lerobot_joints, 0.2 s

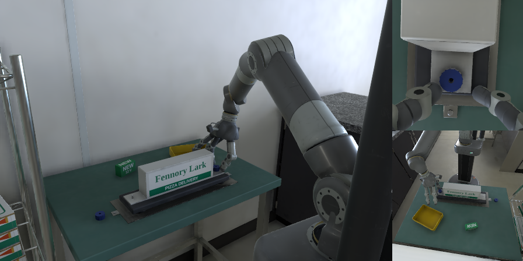R joints 2 46 -18 78 7 78 -60, 686 -83 62, -3 25 -97, 99 14 0, 38, tips 0 -32 176, 30 125 157, 0 29 178, -30 124 157. Torso joints 699. Camera -266 528 591, 83 -45 -33, -47 -88 1
{"j1.pos": 1.9, "j2.pos": 46.3, "j3.pos": -18.3, "j4.pos": 78.0, "j5.pos": 7.2, "j6.pos": 78.3, "j7.pos": -59.7, "grip.pos": 25, "thumb_x.pos": 0.0, "thumb_y.pos": -32.3, "thumb_z.pos": 176.2, "index_x.pos": 30.3, "index_y.pos": 125.0, "index_z.pos": 156.6, "middle_x.pos": 0.0, "middle_y.pos": 29.3, "middle_z.pos": 177.9, "ring_x.pos": -30.3, "ring_y.pos": 124.3, "ring_z.pos": 157.1, "t1.pos": 698.9}

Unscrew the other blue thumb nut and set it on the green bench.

{"j1.pos": -3.7, "j2.pos": 43.1, "j3.pos": -21.6, "j4.pos": 84.1, "j5.pos": 8.8, "j6.pos": 71.5, "j7.pos": -49.9, "grip.pos": 25, "thumb_x.pos": 0.0, "thumb_y.pos": -32.3, "thumb_z.pos": 176.1, "index_x.pos": 30.3, "index_y.pos": 125.0, "index_z.pos": 156.6, "middle_x.pos": 0.0, "middle_y.pos": 29.6, "middle_z.pos": 177.9, "ring_x.pos": -30.3, "ring_y.pos": 124.2, "ring_z.pos": 157.9, "t1.pos": 698.9}
